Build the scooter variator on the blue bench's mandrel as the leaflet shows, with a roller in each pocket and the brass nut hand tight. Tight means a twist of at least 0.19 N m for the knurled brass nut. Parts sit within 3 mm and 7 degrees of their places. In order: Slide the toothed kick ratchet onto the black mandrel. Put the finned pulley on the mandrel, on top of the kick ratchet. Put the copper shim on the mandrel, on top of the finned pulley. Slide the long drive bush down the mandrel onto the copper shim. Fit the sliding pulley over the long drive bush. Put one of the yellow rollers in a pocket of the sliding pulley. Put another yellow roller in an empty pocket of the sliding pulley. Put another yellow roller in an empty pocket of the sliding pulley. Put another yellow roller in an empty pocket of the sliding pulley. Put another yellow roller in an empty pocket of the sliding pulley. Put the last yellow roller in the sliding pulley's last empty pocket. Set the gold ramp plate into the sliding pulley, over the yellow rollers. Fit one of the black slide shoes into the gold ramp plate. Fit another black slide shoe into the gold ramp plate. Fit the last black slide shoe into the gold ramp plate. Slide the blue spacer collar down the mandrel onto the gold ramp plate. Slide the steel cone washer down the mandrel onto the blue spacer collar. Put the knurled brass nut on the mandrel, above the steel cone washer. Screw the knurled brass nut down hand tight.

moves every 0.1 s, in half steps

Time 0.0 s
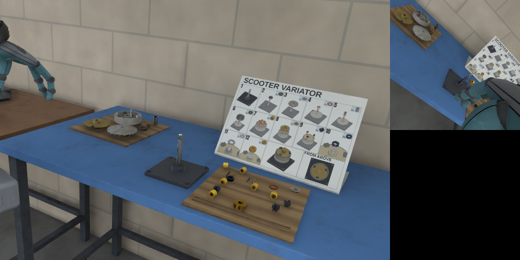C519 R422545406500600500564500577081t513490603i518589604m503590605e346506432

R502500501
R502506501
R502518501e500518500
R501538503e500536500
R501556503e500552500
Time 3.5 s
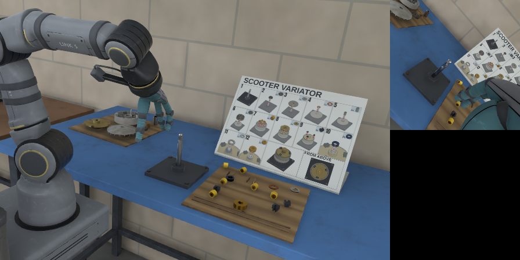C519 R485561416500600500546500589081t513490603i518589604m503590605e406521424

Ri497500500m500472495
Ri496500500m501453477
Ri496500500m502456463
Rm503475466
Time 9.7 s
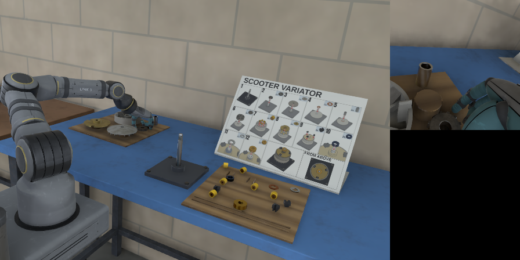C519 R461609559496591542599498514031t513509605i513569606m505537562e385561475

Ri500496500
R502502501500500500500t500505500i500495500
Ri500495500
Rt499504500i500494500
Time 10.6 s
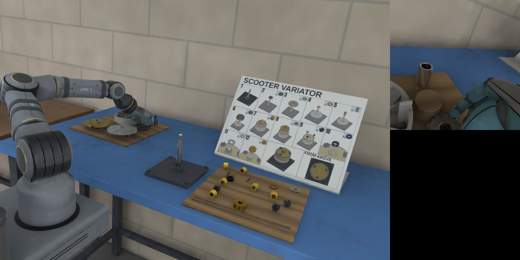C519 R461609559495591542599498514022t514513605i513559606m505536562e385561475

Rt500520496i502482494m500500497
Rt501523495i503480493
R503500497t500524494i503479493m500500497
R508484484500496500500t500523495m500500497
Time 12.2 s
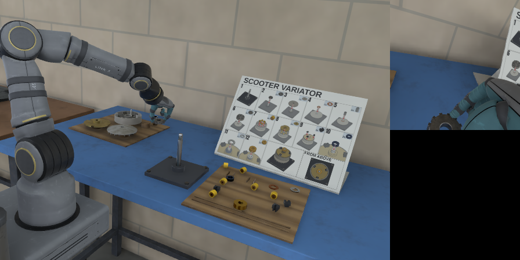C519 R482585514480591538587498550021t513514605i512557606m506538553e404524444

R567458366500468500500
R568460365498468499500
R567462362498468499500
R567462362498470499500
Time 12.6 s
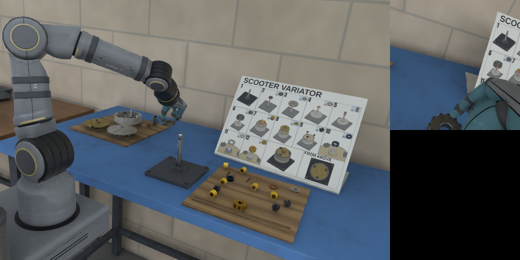C519 R492579494475591534577498563021t513514605i512557606m506538553e412521438

R565468368500470500500
R553484391500476500500
R538500422500482500500
R523508455
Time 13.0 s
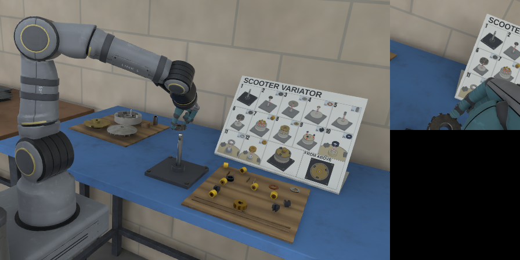C519 R499576477471591531569498573021t513514605i512557606m506538553e422520432

hold
hold
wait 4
R499500502
hold
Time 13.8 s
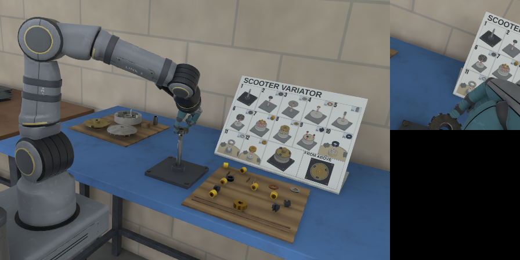C519 R501577473470591530567498575021t513514605i512557606m506538553e424520431

hold
R501500503
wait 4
R501504503501500503500
R503510505503500505500
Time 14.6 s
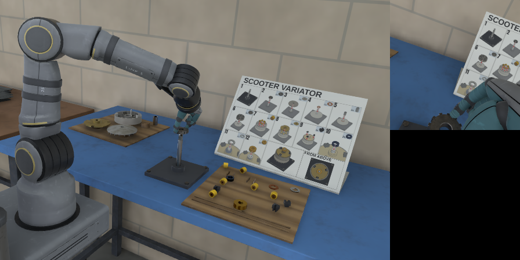C519 R501577473470591530567498575021t513514605i512557606m506538553e424520431

R503524505
R503538505501500504500
R501550503
R502560501
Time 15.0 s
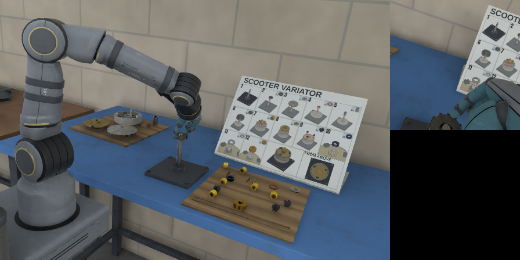C519 R501583474467590530567499575021t513514605i512557606m506538553e426520430

R500572500
R500580500
R500588500
R500588500
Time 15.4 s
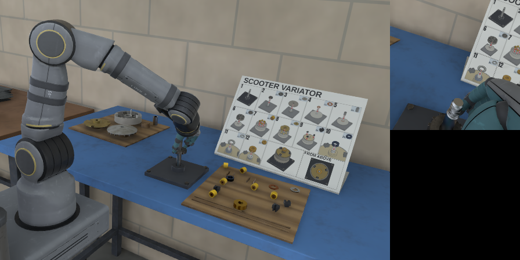C519 R501595474467590530566499575021t513514605i512557606m506538553e431520427

R500576500
R500558500
R499536502
hold
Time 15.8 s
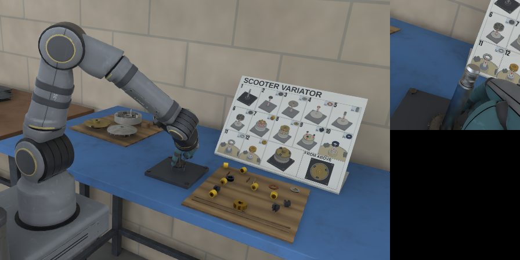C519 R501603474467590530567499575021t513514605i512557606m506538553e436521425

hold
hold
hold
Rt502520496i503483495
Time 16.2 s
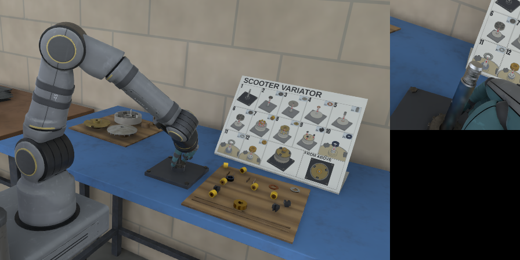C519 R501604474468590530567499575021t513514605i512557606m506538553e437521425

Rt502516498i502491498m500499504
Rt501495502i501515499m499504522
Rt502470495i501538492m498530541
Rt502458487i501545488m498561537
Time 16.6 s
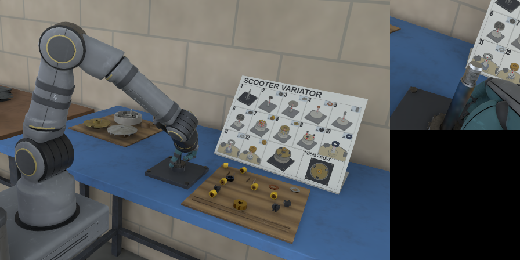C519 R501604474468590530567499575036t514507606i513571605m505541575e437521425

Rt499464485i505537486m499565518
Rt496479488
Rt498492493i503509494
Ri501504497m500510495
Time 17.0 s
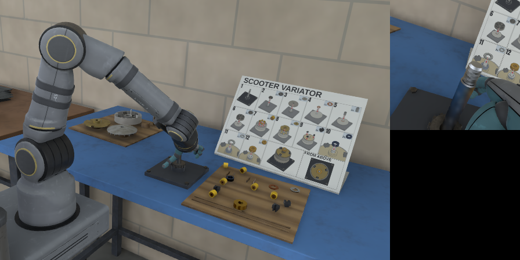C519 R501604474468590530567499575081t512470591i517609591m504605593e437521425

R500496500t501498497
R500476500
R499450502
R493418515m500501500
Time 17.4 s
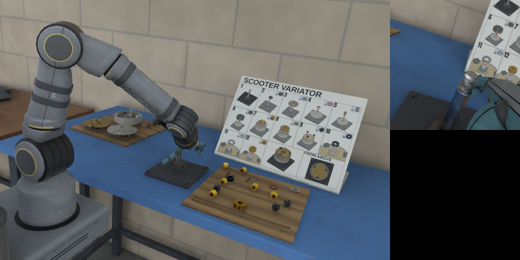C519 R501601474468590530567499575081t513469589i518610590m503610591e435521426

R481402532497498497500
R459422560494494492500
R439454587489492488500e419498547
R424488610488490485500
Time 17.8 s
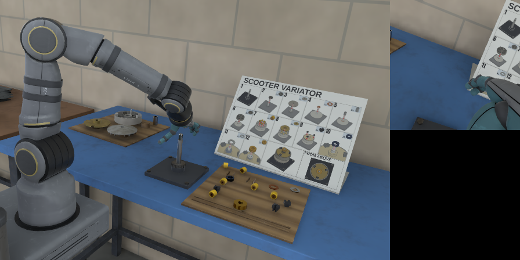C519 R495589483471592527565499576081t513469589i518610590m503611591e425520431

R417510618487490483500
R412520618487490483500
R409522615487490483500
R406522612488490485500e447510520
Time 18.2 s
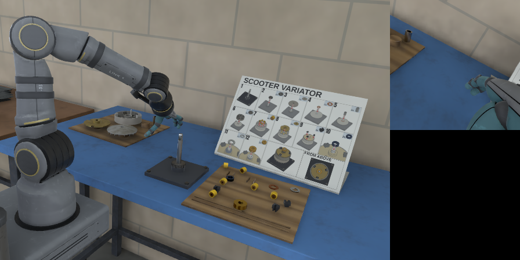C519 R483592500478596518561499580081t513469589i518610590m503611591e415520436

R402524611490490486500e451512520
R399524608490490484500e453514522
R397524607489488482500e451516526
R395522606488488479500
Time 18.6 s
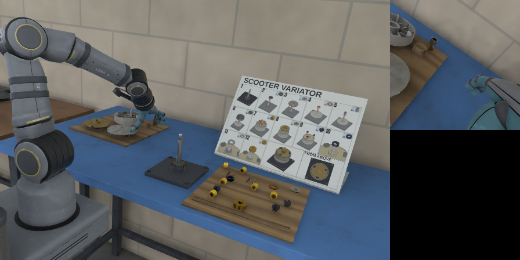C519 R468595516485598511556499583081t513469589i518610590m503611591e408522439

R394522604486488479500
R393522601488488479500
R395524596490488480500
R408524581491490482500e430550546
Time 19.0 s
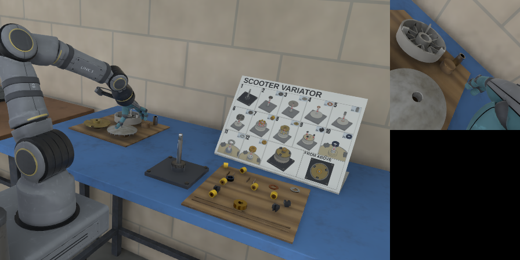C519 R454598529495600504551499586081t513469589i518610590m503611591e398527446

R428520565494492487500e443544540
R455514540
hold
hold
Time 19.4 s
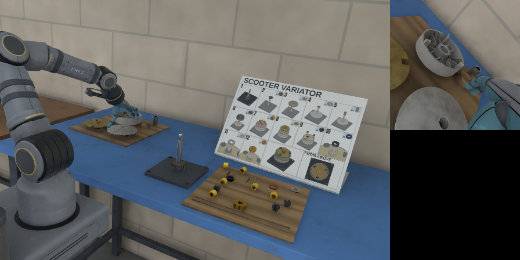C519 R445601537500600501548499587081t513469589i518610590m503611591e390533451

R499500502500500500500
hold
hold
R502512501
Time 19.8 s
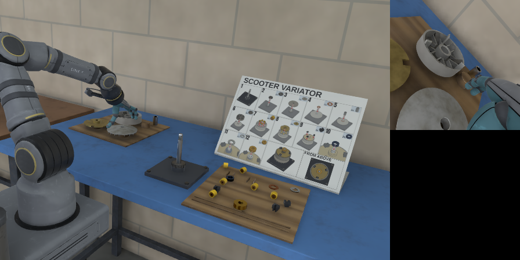C519 R444601538500600501548499587081t513469589i518610590m503611591e390533451

R502524501
R502534501
R502536501
R502534501
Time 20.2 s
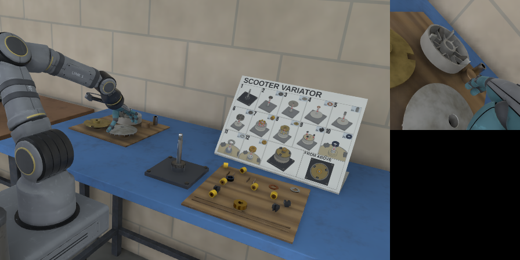C519 R444605538500600501548499587081t513469589i518610590m503611591e391533453

R503530499
R502522501
hold
hold
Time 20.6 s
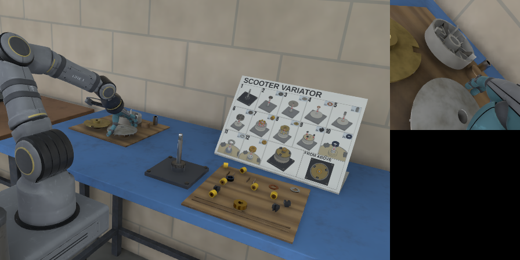C519 R444609538500600501548499587081t513469589i518610590m503611591e392533454

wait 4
R503498499
hold
hold
R503500499
hold
hold
Rt500505506i500495505m500494505
Rt500510509i500489509m500489509
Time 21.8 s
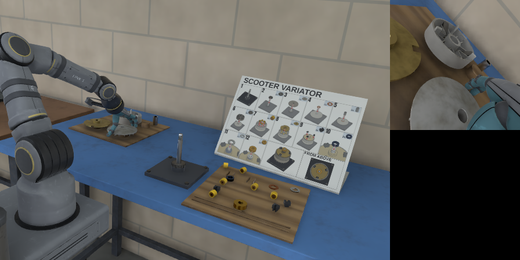C519 R445609538500600501548499587081t513470590i518609591m503610592e392533454

Rt500511509i500487509m500488509
Rt500509506i500491506m500488508
Rt500503502i500499500m500494504
Rt500497497i500494503m500499500
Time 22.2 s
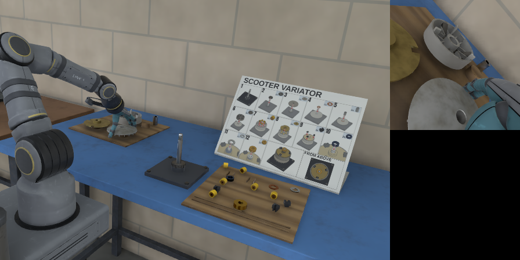C519 R445609538500600501549499587081t513477597i518603596m503599601e392533454

Rt500499498i500492504
Rt500502500i500490505m500498500
Rt500508504m500495501
Rt500510505i499492504m500495502
Rt500509505i499491504
Rt500508504m500496501
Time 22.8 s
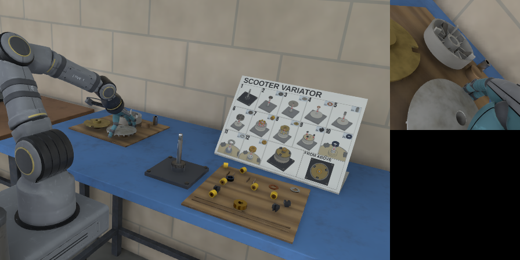C519 R445609538500600502549498587081t513478596i518601598m503597601e392533454

Rt500508504i499489505
Rt500509504m501495501
Rt499509504i499488505
hold
Rt500510504i499486505m501493501
R506490494t500511505
R516472484500498500500
